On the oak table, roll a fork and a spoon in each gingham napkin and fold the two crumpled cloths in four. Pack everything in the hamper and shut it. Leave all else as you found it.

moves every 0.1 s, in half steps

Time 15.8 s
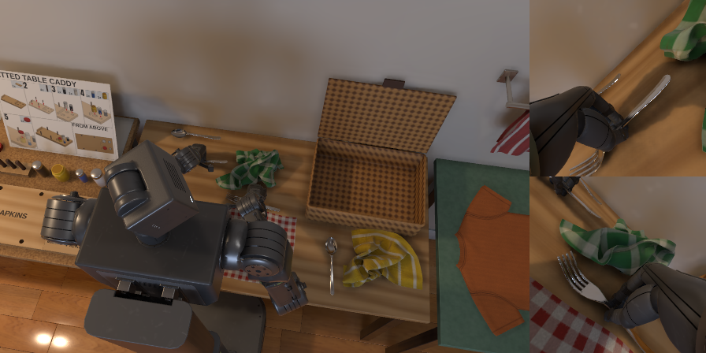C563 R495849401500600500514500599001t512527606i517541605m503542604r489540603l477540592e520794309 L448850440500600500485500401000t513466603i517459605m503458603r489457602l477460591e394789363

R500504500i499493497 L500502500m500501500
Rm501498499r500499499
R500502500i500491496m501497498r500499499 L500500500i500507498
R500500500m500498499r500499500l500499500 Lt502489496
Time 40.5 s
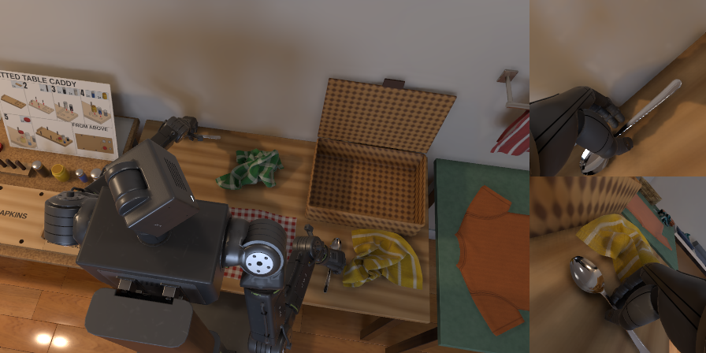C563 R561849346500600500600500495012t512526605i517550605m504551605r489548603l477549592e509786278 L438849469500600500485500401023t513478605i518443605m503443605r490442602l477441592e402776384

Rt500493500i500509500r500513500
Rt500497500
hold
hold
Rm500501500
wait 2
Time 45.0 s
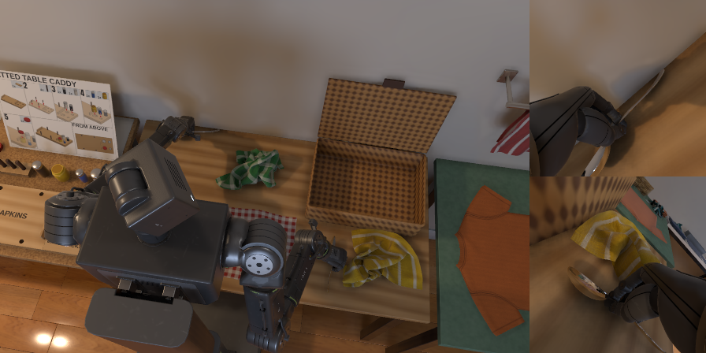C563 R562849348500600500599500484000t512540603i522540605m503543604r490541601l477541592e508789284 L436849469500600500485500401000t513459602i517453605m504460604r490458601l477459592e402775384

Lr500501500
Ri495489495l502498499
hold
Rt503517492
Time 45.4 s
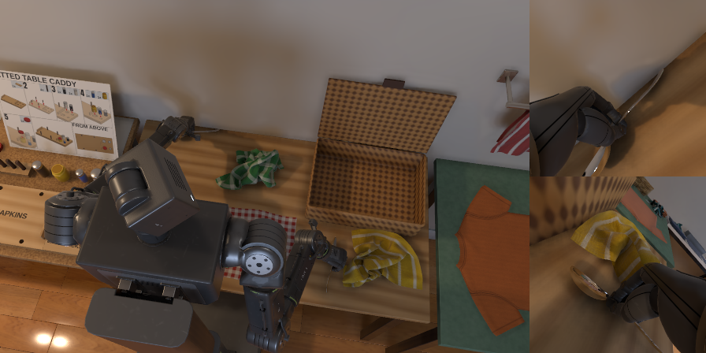C563 R562849348500600500599500484000t510540603i517542605m503543604r490541601l478540592e508789284 L436849469500600500485500401000t513459602i517453605m504460604r490459602l477459592e402775384

Rl501500500
hold
Rl500501500
Rl499500500
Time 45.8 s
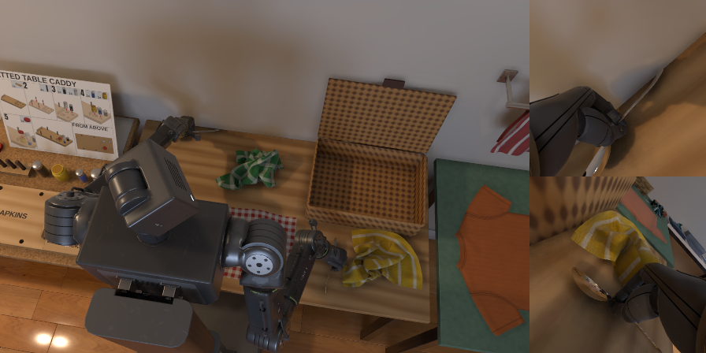C563 R562849348500600500599500484000t509539603i515542605m503544604r490541601l478540592e508789284 L436849469500600500485500401000t513459602i517453605m504460604r490459602l477459592e402775384

hold
Rl499500500
R498494498 L498492496
R498488498l499499500 L498486496
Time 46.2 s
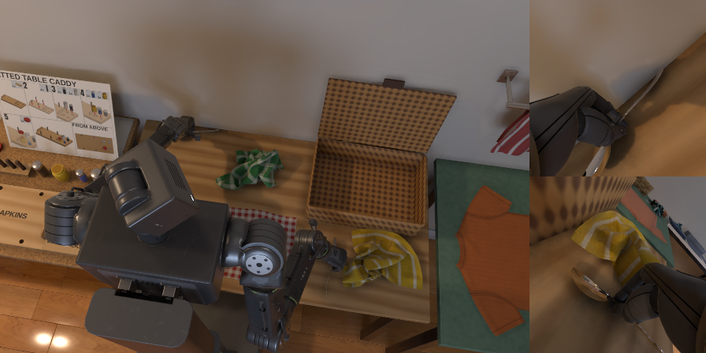C563 R562849348500600500599500484000t509539603i515542605m503544605r490541601l477541592e508789284 L436849469500600500485500401000t513459602i517453605m504460604r490459602l477459592e402775384

R498480498500498500500l499499500 L498480496
R498474498l499499500 L498474494
R498472498500496500500l499499500 L498472494
R496470500l498499500e508494490 L500470494
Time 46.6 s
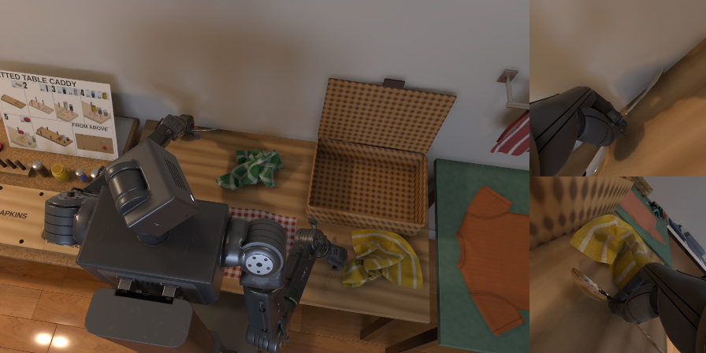C563 R562846348500600500599500485000t509539603i515542605m503544605r490541601l476541592e508789283 L435846469500600500485500401000t513459602i517453605m504460604r490459602l477459592e399777383

R496470500500496500500 L500470496
R496470498500496500500 L498470496
R498472498500496500500 L498472496
R498474498l498499500 L498474496
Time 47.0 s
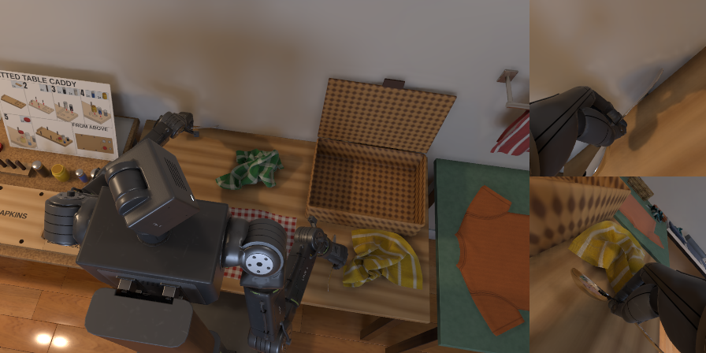C563 R562841348500600500599500487000t509539603i515542605m503544605r490541601l475541592e509788281 L435841468500600500486500401000t513459602i517453605m504460604r490459602l477459592e396777382

R498478498500496500500e494500498 L500478496
R498482498l497499499e488502501 L498482496e486496503
hold
L500492498
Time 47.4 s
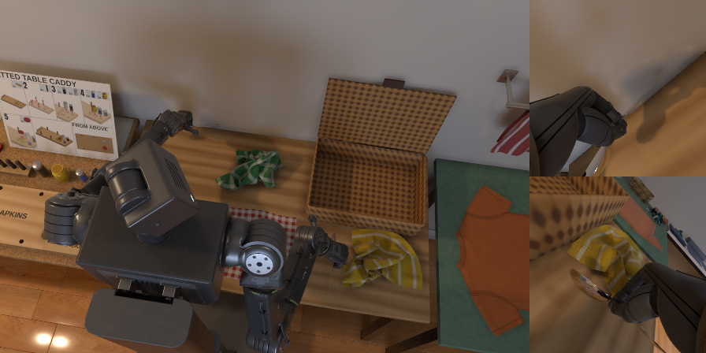C563 R561838348500600499599500489000t509539603i515542605m503544605r490541601l475542592e508788281 L435839468500600500485500401000t513459602i517453605m504460604r490459602l477459592e394777382

L500496498
Rl498499500
hold
hold
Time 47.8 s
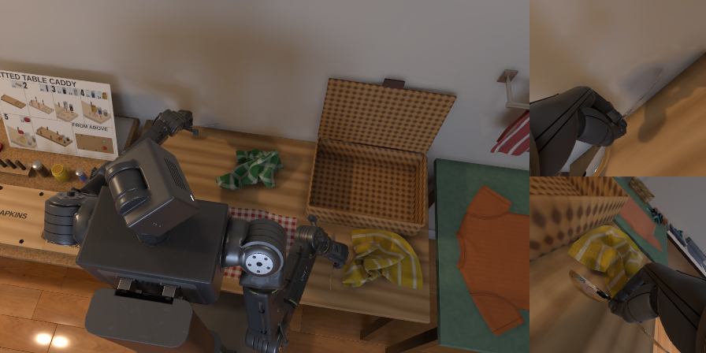C563 R561838348500600499599500489000t509539603i515542605m503544605r490541601l474543592e507788281 L435838468500600500485500401000t513459602i517453605m504460604r490459602l477459592e394777382

R488498503502494498500 L495494484
R476498507504486498500 L493490470
R460498510504476496500 L488486452
R450496512504470496500l498498500 L483484439
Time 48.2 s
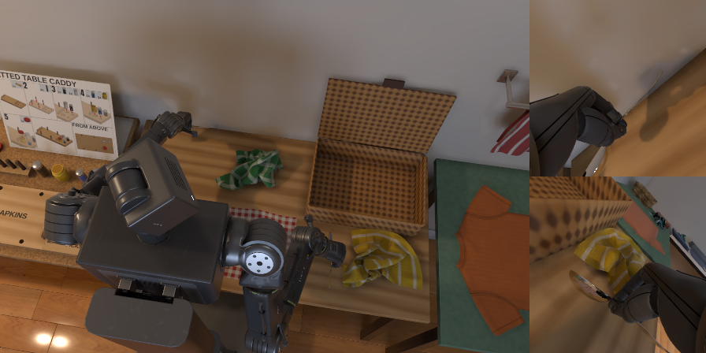C563 R559838349501600501600499495000t509539603i515542605m503544605r490541601l474543592e506787279 L435837465500600500485500401000t513459602i517453605m504460604r490459602l477459592e390779379

R443496515504466494500 L481484433
R441496517504464494500 L481484429
R441496519506462496500l498497499e503480468 L483488427502500500500
R441496519506462496500e521478467 L481492427504500500500
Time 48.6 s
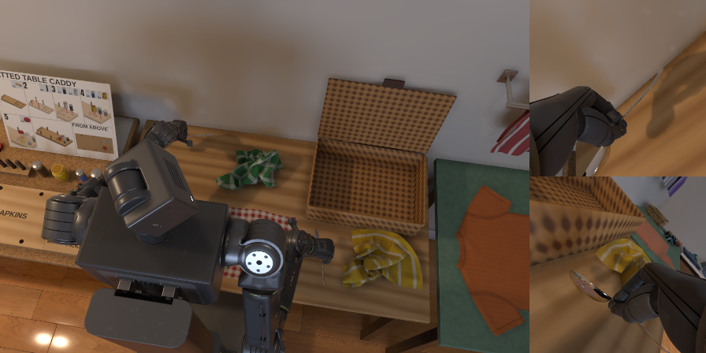C563 R550838352504600503599496514000t509539603i515542605m503544605r490541601l474543593e505784275 L432835454500600501485501401000t513459602i517453605m504460604r490459601l477459592e382783371

R441498517506462496500e541476466 L481496425506500500500
R441498517506462496500l497498499e549476472 L481498425506500500500
R441498515506462496500e543478476 L481500425506500500500
R441498515504464496500e529482483 L481500425508500498500
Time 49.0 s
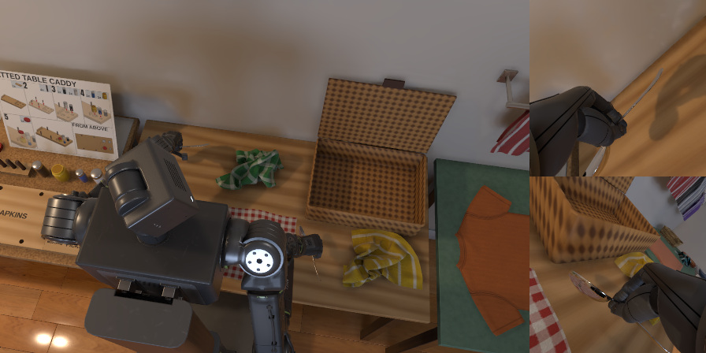C563 R540837356506600507594492534000t509539603i515542605m503544605r490541601l474543592e511780270 L428835442500600504486504401000t513459602i517453605m504460604r490459601l477459592e374786361

R441498515504464496500i502488495l497498500 L481500425508502498500
R441496517504462496500 L481500425508500498500
R441496517506462496500 L481500427506500500500
R441498517506462496500l498497499 L481500427506500500500
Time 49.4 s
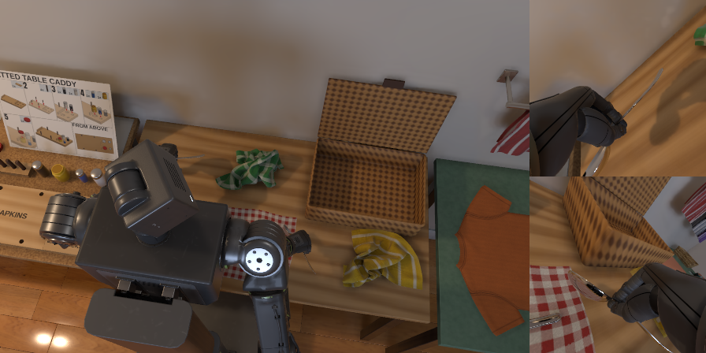C563 R531837359507599510585489552000t510540603i516542605m503544605r490541601l473544593e513778268 L425835431502600509485509401000t513459602i517453605m504460604r490459601l477459592e368787351

R441498517506462496500i500489495l499496499 L481502427506500500500
R443498519506462494500 L481502425508500500500
R443496517506464496500l499497499e518496501 L481502425508500498500e461488438
R441496517504464496500l498497499e520498503 L481500425508500498500
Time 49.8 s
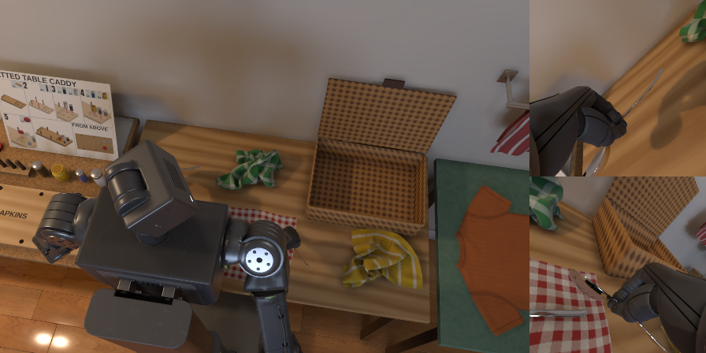C563 R522837362508599514572485568000t510540603i516542605m503544605r490541601l474543592e515777267 L422835419502599513486513402000t513459602i517453605m504460604r490459601l477459592e362786340

R441496517504464496500e522500505 L481500427508500500500
R441498519504462496500 L481500427508500500500
R443498519506462496500 L481502427506500500500
R443498519506462496500l499498499 L481502427506500500500
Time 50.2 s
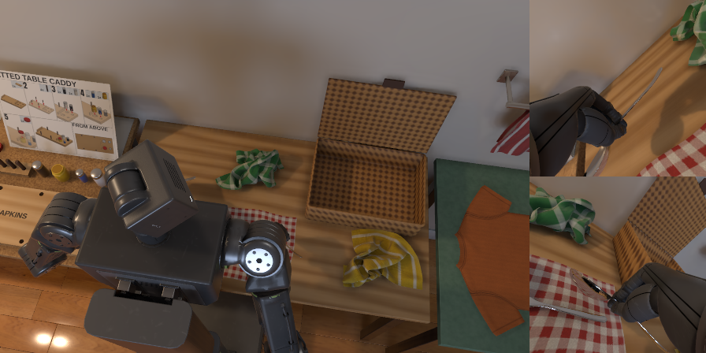C563 R512836365507598518556481581000t510540603i516542605m503544605r490541601l474543592e518778268 L419835408502599517486517403000t513459602i517453605m504460604r490459601l477459592e357783330

R443498517504462496500 L481502427506500500500
R443498517504464494500 L481502427508500500500
R443498517504462496500 L481502427508500498500
R445498516506464496500 L481502427508500498500
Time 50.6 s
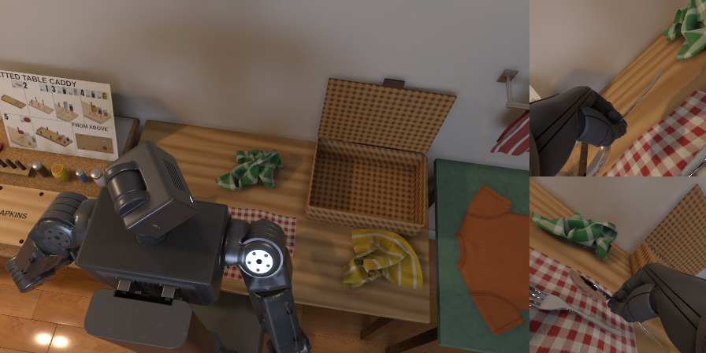C563 R503836368506597521538478590000t510540603i516542605m503544605r490541601l474543592e520779270 L416835396503598521486521403000t513459602i517453605m504460604r490459601l477459592e353779319

R447498516504464496500 L483502431506500500500
R451498516504468496500 L483500437506500500500e486470445
R459498514504472496500 L488500446506500500500e488472456
R468498511502478498500 L490500458e490478464
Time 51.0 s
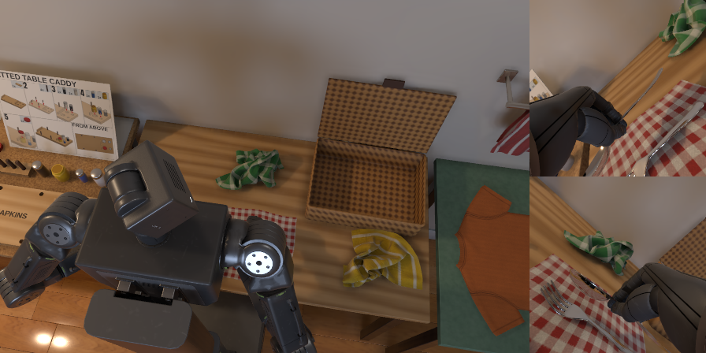C563 R495836371505597525520475595000t510540603i516542605m503544605r490541601l474543592e523780273 L413836386504597524486525404000t513459602i517453605m504460604r490459601l477459592e351775310

R480498507l500498500 L493500474
hold
hold
hold
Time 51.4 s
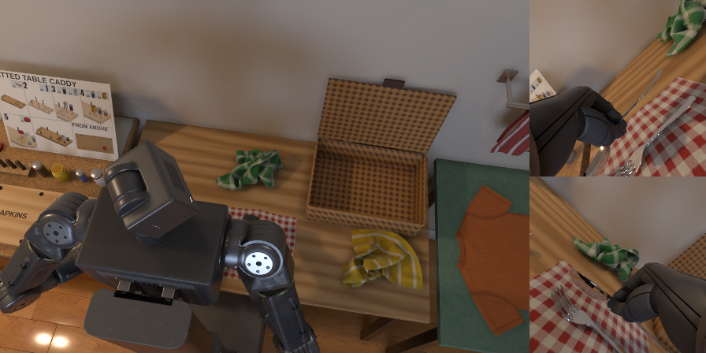C563 R492836371504597525514474596000t510540603i516542605m503544605r490541601l474542592e524781275 L412836383504597525486526404000t513459602i517453605m504460604r490459601l477459592e350773307

hold
R500500500l500498499
L502500500
R500502502 L502502502
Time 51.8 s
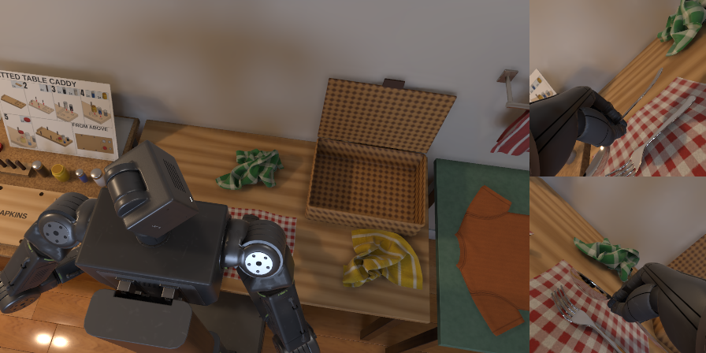C563 R492836371504597525514474596000t510540603i516542605m503544605r490541601l474542592e524781275 L412836383504597525486526404000t513459602i517453605m504460604r490459601l477459592e350773307

hold
hold
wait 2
R502502500502498500500i500488495 L500502500502504502500
R502506502502498502500 L500506500502508502500
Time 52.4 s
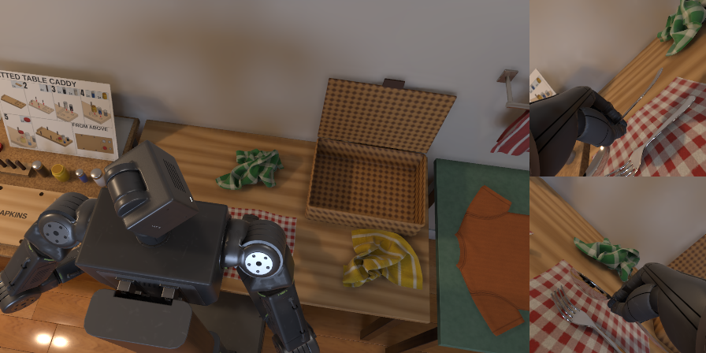C563 R492836372504597525514474596000t510540603i516542605m503544605r490541601l474542592e524781275 L412836383504597526486526404000t513459602i517453605m504460604r490459601l477459592e350773307

R504512502504496504500 L500510500504512504500
R504516504504496504500i502486495l499499500 L500512500504516506500
R506518504506494504500e512498505 L502514500506518506500
R506518504506494504500 L500514500506520506500
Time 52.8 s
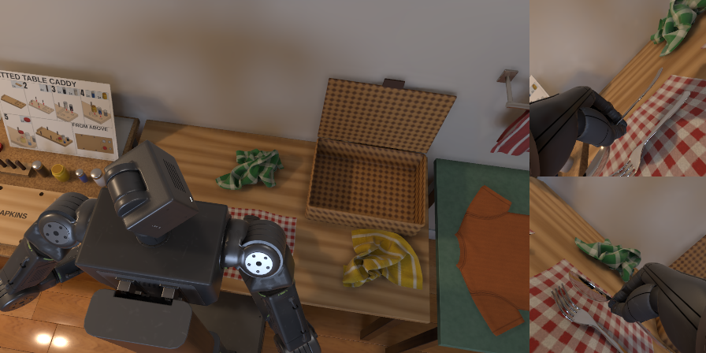C563 R493838372502596528512472595000t509539603i515542605m503544605r490541601l474542592e525781275 L412838383503596528477528407000t513459602i517453605m504460604r490459601l477459592e349773308

R504518504506494506500i501488495 L502516500506520506500
R504520504506494506500 L500516500506520506500
R504520504 L500516498506518506500
R504520502 L500518498504516506500
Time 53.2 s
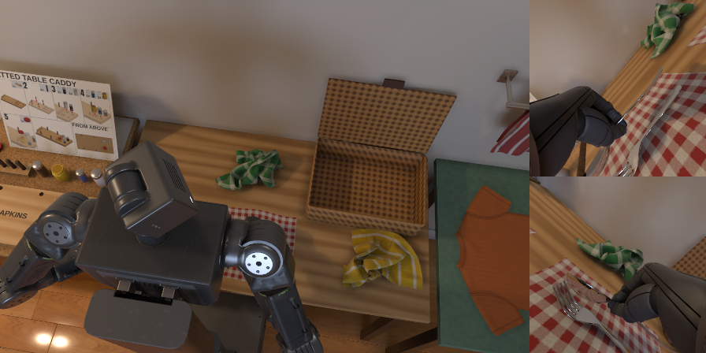C563 R493841373498595531510469595000t509539603i516542605m503544605r490541601l474543592e526781276 L412840383504595531467530411000t513459602i517453605m504460604r490459601l477459592e348772309

R502518502500500500500 L500520500
R500518500 L500522500
R500514500 L500520500500502500500
R500512500 L502516500
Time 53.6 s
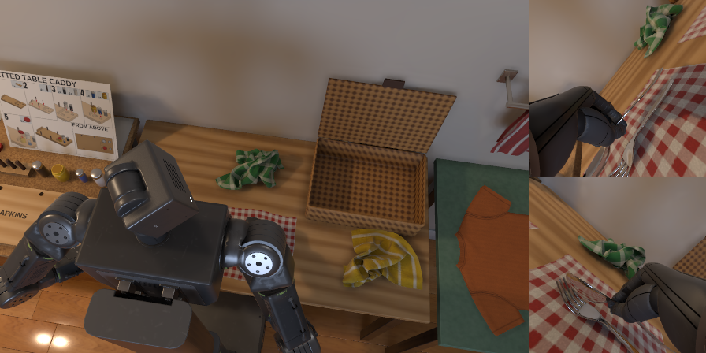C563 R493844373498595531510469595000t509539603i516542605m503544605r490541601l474543592e525781276 L412844383504595532462531413000t513459602i517453605m504460604r490459601l477459592e349773309

L502510500
L502506500
hold
hold
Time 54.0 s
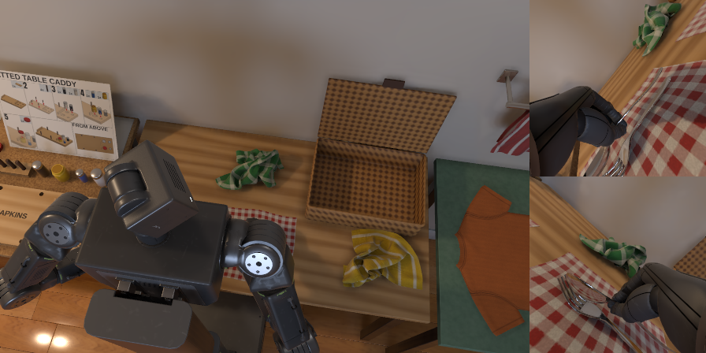C563 R493845373498595531510469595000t509539603i516542605m503544605r490541601l474543592e524782276 L412845383504595532462531413000t513459602i517453605m504460604r490459601l477459592e350774309

hold
Rt504514494i501491496m501497498 Lt502486493
Rt501505498i500497499m500499499l500499500 Lt501494497i500505498m500498500r499496500l499495501
Rt500499500i500501500m500501500r500501500l500501500 Lt500510501i501494500m499488501r499487501l498488501
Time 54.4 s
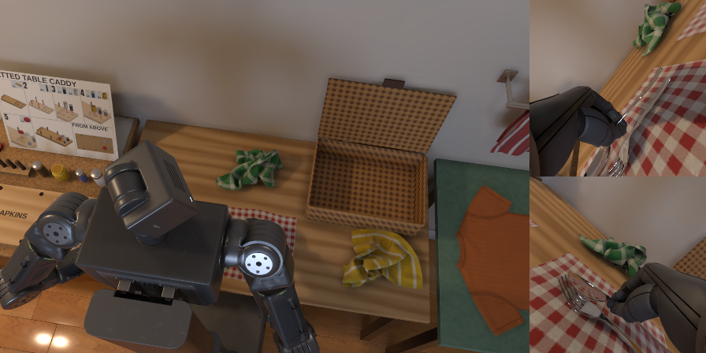C563 R493845373498595531510469595000t510539603i517542605m503544605r490541601l474542592e524782276 L412845383504595532462531413000t513459602i517453605m504459604r490458601l476459592e350774309

Rt499498500i499501500m500501500r500502500l499502500 Lt500521502i501488500m500482502r500483501l500481500
Rt500497500i499502500m500502500r500503500l500502500 Lt499522502i501488500m500486501r501488500
Rt500497500i499502500m500502500r500503500l500504500 Li500491500m500489500r500491500l501491499
Rt501493501i499507501m500505500r500506501l501507500 Lr500495500l501494499
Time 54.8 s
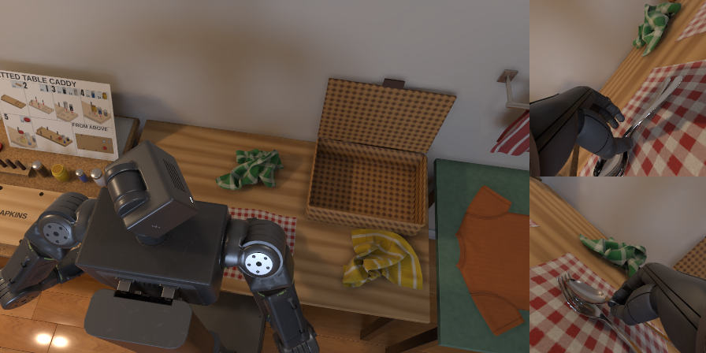C563 R493845373498595531510469595000t509537603i516544606m503547605r490544601l474545592e524782276 L412845383504595532462531413025t512480604i518441605m504443606r490443602l476441592e350774309

Rt502487501i500510500m500510500r500508501l501511500 Lt500502500
Rt503483501i501515500m500512500r500511501l501513500
Rt503486500m500510500r500509500l501512500
Rt502492500i502507499r500509500
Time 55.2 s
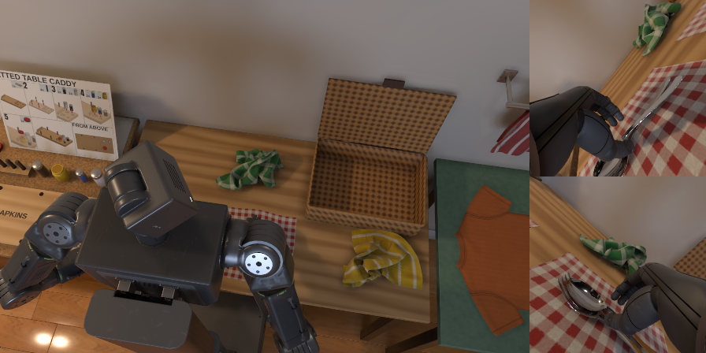C563 R493845373498595531510469595024t512521604i516558606m503558605r490554602l475559592e524782276 L412845383504595532462531413030t512482604i517440605m503439605r490439602l477437592e350774309

Rm501503500r500507500l501504499
Ri501501500
Rl501501500
hold
hold
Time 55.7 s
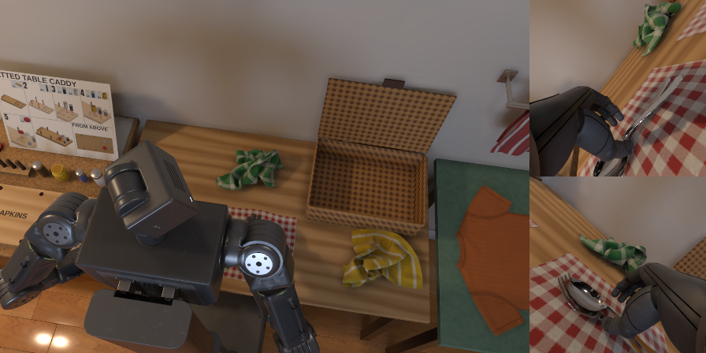C563 R493845373498595531510469595030t513518604i518561606m504561605r490561602l477563592e524782276 L412845383504595532462531413030t512482604i517440605m503439605r490439602l477437592e350774309

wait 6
R500492500498500500500 L500492500498498500500
R500484500496502498500 L500484500496498500500
R500474500492502498500 L500474500492496498500
R500468500490504498500 L500468500488494499500
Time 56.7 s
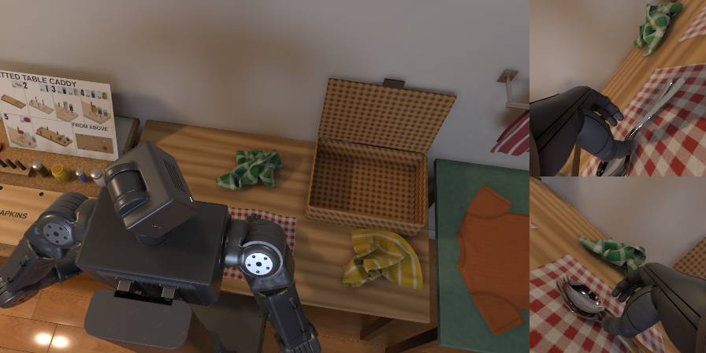C563 R493843373499596529511471595030t513518604i518561606m504561605r490561602l477563592e526781276 L412843383504595530463529412030t512482604i517440605m503439605r490439602l477437592e349773310

R500464500488504499500 L500464500486492499500
R500462498486504499500 L500462500486492499500
R500462498486504499500 L500460498486492499500
R500462498486504499500e519500515 L500460498486494497500e475482529
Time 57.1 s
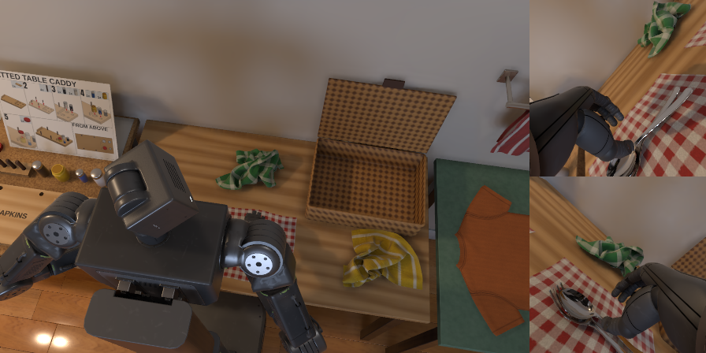C563 R493837373500597523513478597030t513518604i518561606m504561605r490561602l477563592e529781278 L412837383503597523467523408030t512482604i517440605m503439605r490439602l477437592e345770314

R500464498488502497500 L500462498486494497500
R500466498488502497500 L500466498486494499500
R500472498490502498500 L500472498488494499500
R500478498492502498500 L500478498
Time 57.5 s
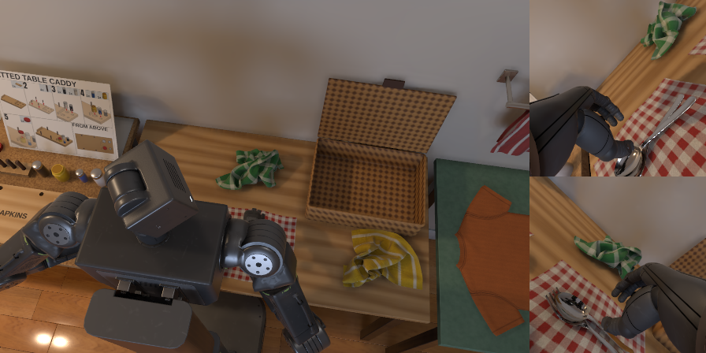C563 R493832372502599516514484598030t513518604i518561606m504561605r490561602l477563592e531781280 L412832382504599515471516406030t512482604i517440605m503439605r490439602l477437592e341768317

R500486498
L500492500498500500500
L502496500498500500500
L502498500
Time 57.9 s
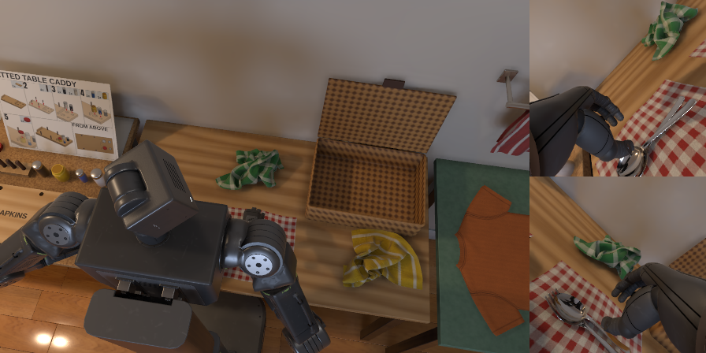C563 R493830372502599514514486598030t513518604i518561606m504561605r490561602l477563592e531782280 L412830382504599514472514405030t512482604i517440605m503439605r490439602l477437592e341767318

hold
hold
B498497500
B491490500
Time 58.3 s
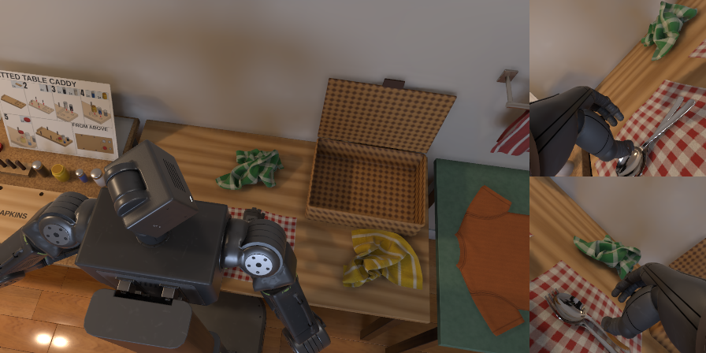C563 R494830372502599514514486598030t513518604i518561606m504561605r490561602l477563592e531782280 L412830382504599513472514405030t512482604i517440605m503439605r490439602l477437592e341767318

B482479500
B473469500
B466461500
B460455500
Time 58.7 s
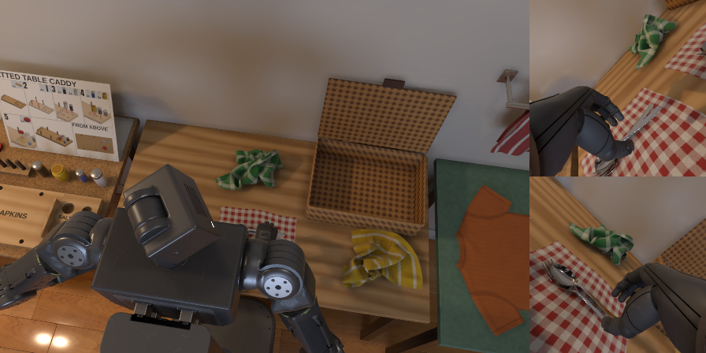C563 R506830358502599514514486598030t513518604i518561606m504561605r490561602l477563592e541781268 L425830367504599513472514405030t512482604i517440605m503439605r490439602l477437592e351767306

B458453500
B460454499
B464458499
B469464500
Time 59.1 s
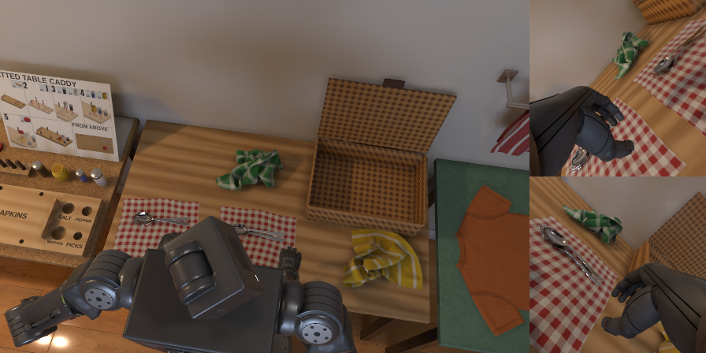C563 R522830338502599514515486598030t513518604i518561606m504561605r490561602l477563592e558782248 L441830348504599513472514405030t512482604i517440605m503439605r490439602l477437592e368767287

B476472500
L496502504 B485483500
hold
hold
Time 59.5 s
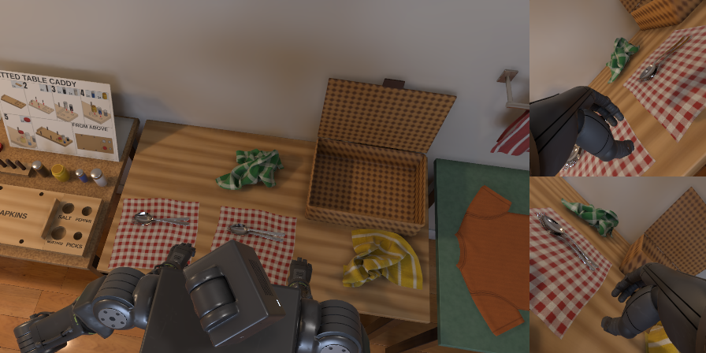C563 R528830331502599514514486598030t513518604i518561606m504561605r490561602l477563592e564782240 L447830342504599514472514405030t512482604i517440605m503439605r490439602l477437592e375767279

hold
hold
hold
hold
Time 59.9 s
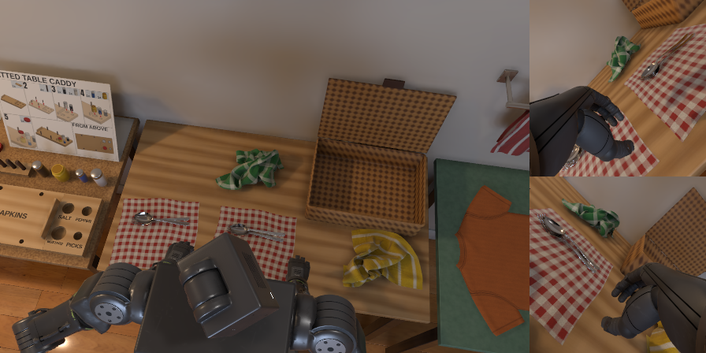C563 R527830333502599514514486598030t513518604i518561606m504561605r490561602l477563592e564782240 L446830343504599513472514405030t512482604i517440605m503439605r490439602l477437592e374767279

hold
hold
hold
R499502514t500499501i500501500r500501500l500501500 L509502514t500501500i500499500m500499500r500499500
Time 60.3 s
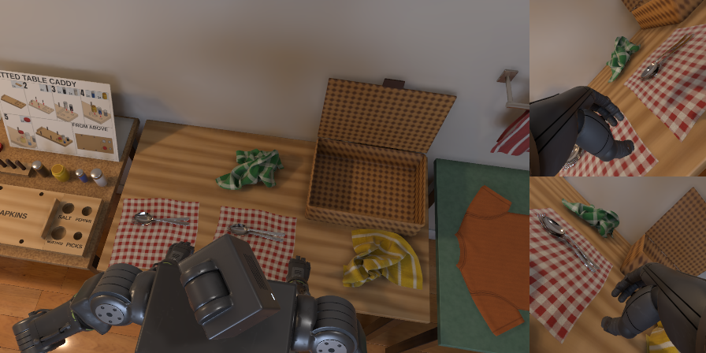C563 R527830332502599514514486598030t513518604i518561606m504561605r490561602l477563592e564782240 L446830343504599513472514405030t512482604i517440605m503439605r490439602l477437592e374767279

R497504530498498500500 L521504527498498500500
R494506550496498500500 L536506546496498502500
R493508566494498500500 L545508560494498502500
R489510575494498502500 L549510568494498502500
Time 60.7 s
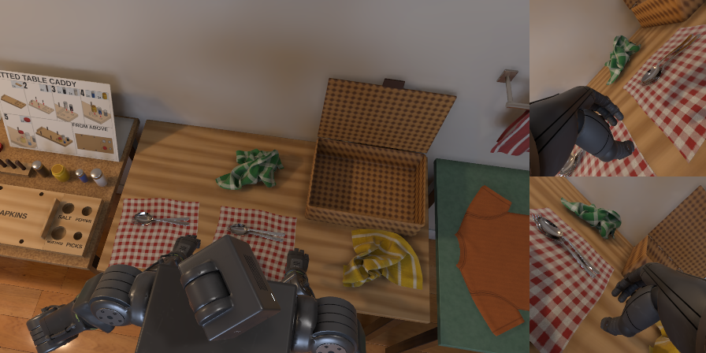C563 R526831340502599512514488598032t512517605i518562606m504561605r490562602l477564592e563785247 L451831350503599511473512405031t512483604i517439605m503438605r490438602l477437592e379773283

R489510577494496502500 L551510572494496500500
R489510577494496502500 L553510572494496500500
R491510576494496500500 L553508570494496500500
R489510577494496500500 L553508570494498500500
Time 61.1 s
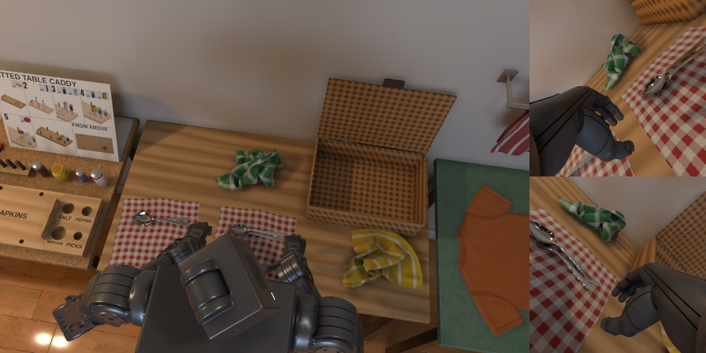C563 R524833352501600508512492599032t512517605i518562606m504561605r490562602l477564592e560790259 L459833361502600508475508404031t512483604i517439605m503438605r490438602l477437592e389782292

R489510577494496500500 L551508570494498502500
R489508577494496500500e486514583 L551510572494498502500e563530567
R489508577494498500500e488510583 L551510570494496502500e563526567
R489508577494498502500e486508581 L551508570494496500500
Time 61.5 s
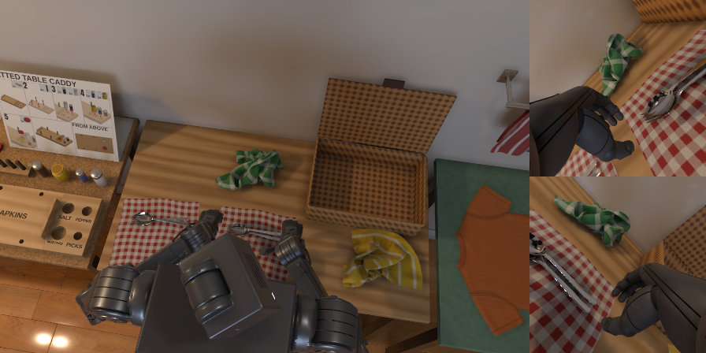C563 R523835365501600504510496599032t512517605i518562606m504561605r490562602l477564592e558793272 L467835372501600504476504403031t512483604i517439605m503438605r490438602l477437592e399787302

R491510574494498502500 L551508570494496500500
R491508570494496502500 L549508566
R491508562 L545506560496498500500
R492506552496498500500 L536506548496498502500
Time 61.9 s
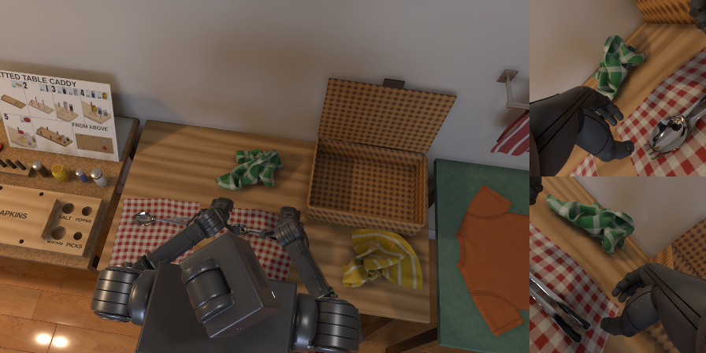C563 R521837376500600501508499600032t512517605i518562606m504561605r490562602l477564592e555794284 L475837383501600501478501403031t512483604i517439605m503438605r490438602l477437592e409790311

R494504540 L530504539
R495500526 L519502523
hold
hold
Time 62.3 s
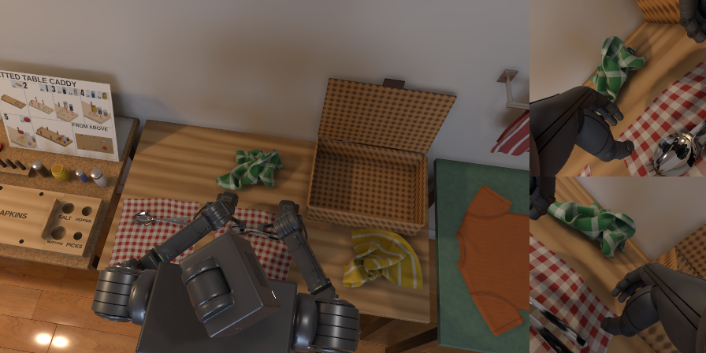C563 R521837381500600500508500600032t512517605i518562606m504561605r490562602l477564592e553794289 L478837387500600500478500402031t512483604i517439605m503438605r490438602l477437592e415790316

hold
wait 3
R502500496 L500498496
hold
hold
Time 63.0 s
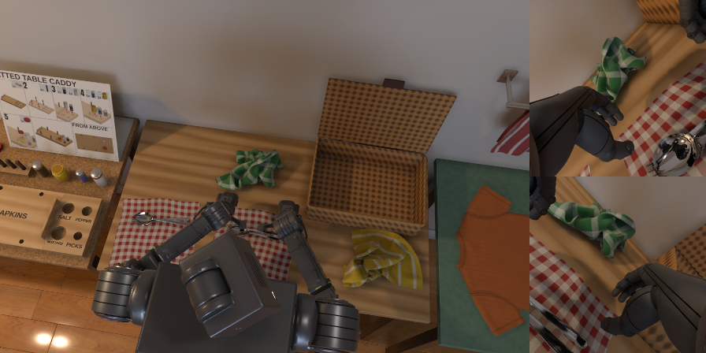C563 R521837380500600500508500600032t512517605i518562606m504561605r490562602l477564592e553794289 L478837387500600500478500402031t512483604i517439605m503438605r490438602l477437592e415790316

R500498498
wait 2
R500504498 L500504500
R500512498 L500510500
R500520498 L500518500
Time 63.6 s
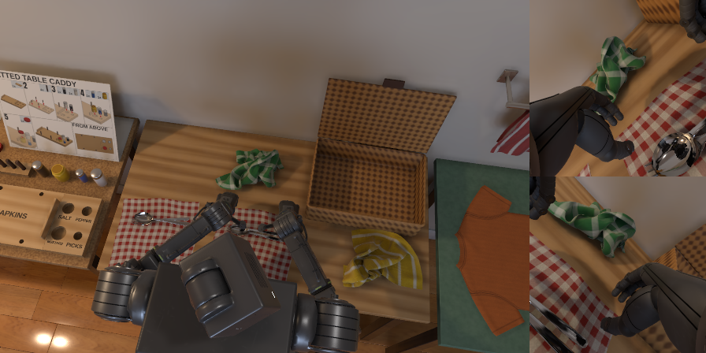C563 R521838380500600500508500600032t512517605i518562606m504561605r490562602l477564592e553794289 L478838387500600500478500402031t512483604i517439605m503438605r490438602l477437592e415790316

R500526498 L500524500
R500528498 L500530500
R500530498 L500530500
R500530498 L500532500
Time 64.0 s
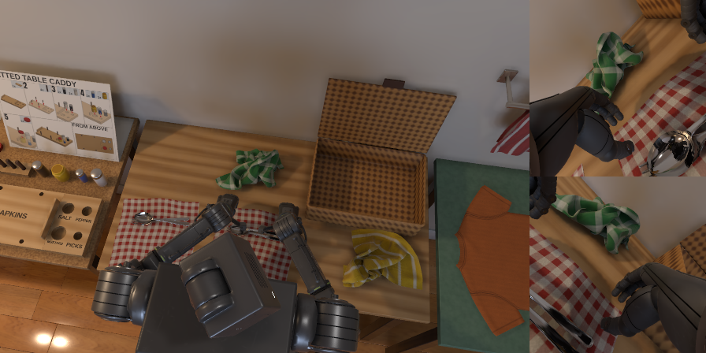C563 R521842380500600500508500600032t512517605i518562606m504561605r490562602l477564592e552794289 L478842387500600500478500402031t512483604i517439605m503438605r490438602l477437592e416791315

R500530498 L500530500
R500528498 L500530500
R500526498 L500526500
R500522500 L500522500
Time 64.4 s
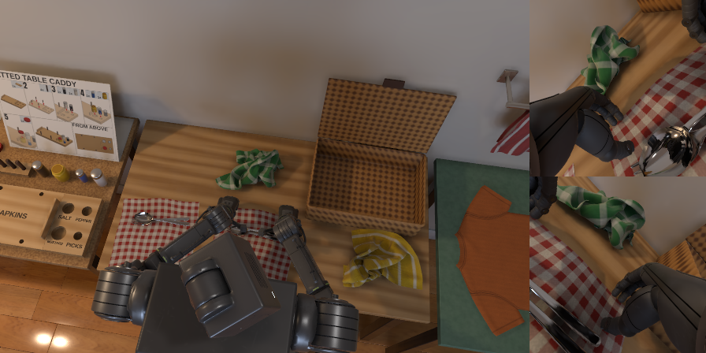C563 R521847380500600500508500600032t512517605i518562606m504561605r490562602l477564592e551794289 L478847388500600500478500402031t512483604i517439605m503438605r490438602l477437592e417791315

R500516500 L500516500
R500510500 L500510500
R500504498
hold
